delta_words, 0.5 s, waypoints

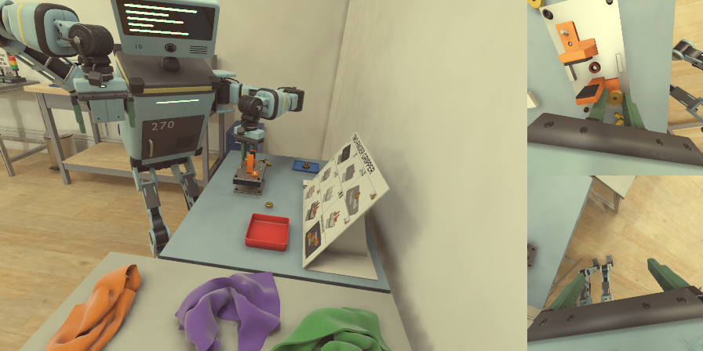R -408 237 727, 0 100 0, -80 0 -60, 110. L -35 428 1011, 0 100 0, -85 0 52, 26. Base. Camera 531, 3 45 89, 100 -7 0

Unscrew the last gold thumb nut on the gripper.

L right 0 ccw 60 close 9 B500500500
